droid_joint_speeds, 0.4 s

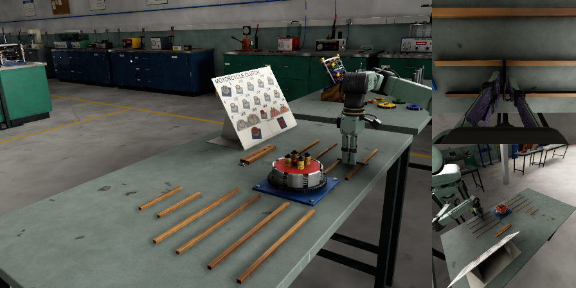R joints 21 96 -75 133 105 -96 99, 457 245 26, -1 0 -100, 25 -97 0, 16. Torso joints 607. Base. Camera -206 1265 468, 77 -55 -31, -59 -80 -4

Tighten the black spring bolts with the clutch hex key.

[-0.15, 0.13, -0.10, -0.08, 0.04, -0.08, 0.06, 0.87, 0.000, 0.000, 0.000, 0.000]
